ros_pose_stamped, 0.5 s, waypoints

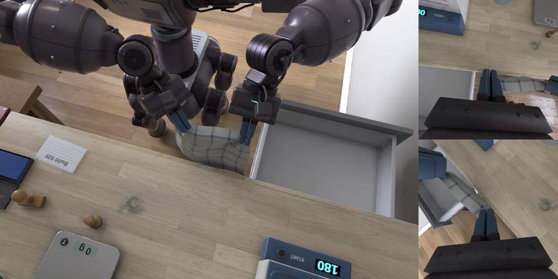R 555 261 1074, 35 57 -74, 84 -54 -1, 2. L 549 406 1084, 67 -3 -74, -3 -100 0, 2. Camera 813 417 1625, -40 -14 -91, -29 96 -2
right_pose: {position: {x: 0.5552, y: 0.2614, z: 1.0736}, orientation: {x: -0.819, y: -0.448, z: -0.312, w: 0.178}}
right_gripper: {position: 0.0017}
left_pose: {position: {x: 0.5494, y: 0.4060, z: 1.0839}, orientation: {x: 0.933, y: -0.015, z: 0.359, w: 0.008}}
left_gripper: {position: 0.0019}

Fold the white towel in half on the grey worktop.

right_pose: {position: {x: 0.6628, y: 0.2575, z: 1.0440}, orientation: {x: -0.819, y: -0.447, z: -0.312, w: 0.178}}
right_gripper: {position: 0.0000}
left_pose: {position: {x: 0.6573, y: 0.4032, z: 1.0518}, orientation: {x: 0.933, y: -0.015, z: 0.359, w: 0.008}}
left_gripper: {position: 0.0000}
